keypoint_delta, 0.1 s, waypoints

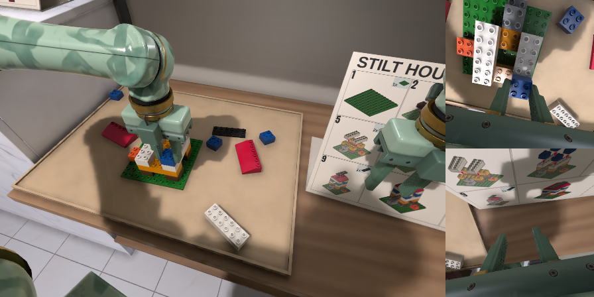R 281 312 197, 0 100 -1, 97 0 -24, 43. L -115 349 297, 0 100 0, 97 0 -23, 30. Base. Head 27 48. Camera 442, 0 74 67, 100 0 0

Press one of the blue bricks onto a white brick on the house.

R500500501500499500500499500 L500501499513499499488499503 B500500500 E496503
